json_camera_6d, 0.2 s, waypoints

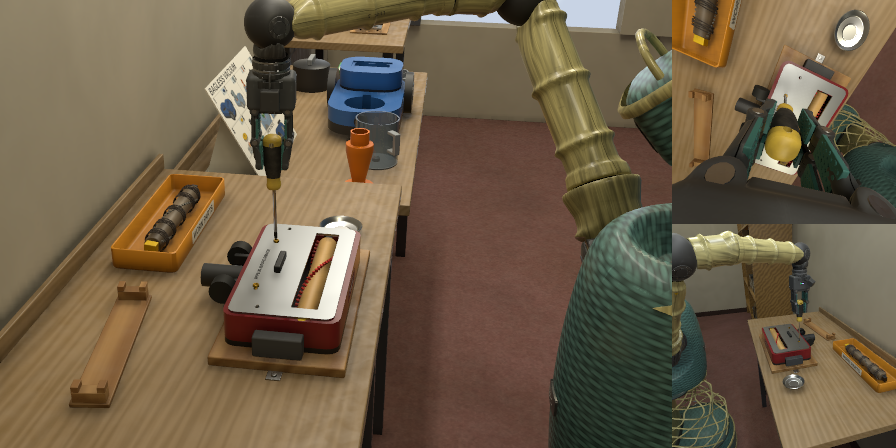R -110 -120 1451, -2 90 44, 100 2 0, 31. Camera 744, 2 -90 -44
{"arm": {"position": [-0.110, -0.120, 1.451], "rotation": [0.011, -0.437, 0.900, 1.000, 0.021, -0.002], "gripper": 0.031}}

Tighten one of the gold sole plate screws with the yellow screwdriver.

{"arm": {"position": [-0.109, -0.127, 1.449], "rotation": [0.017, -0.436, 0.900, 1.000, 0.022, -0.008], "gripper": 0.021}}
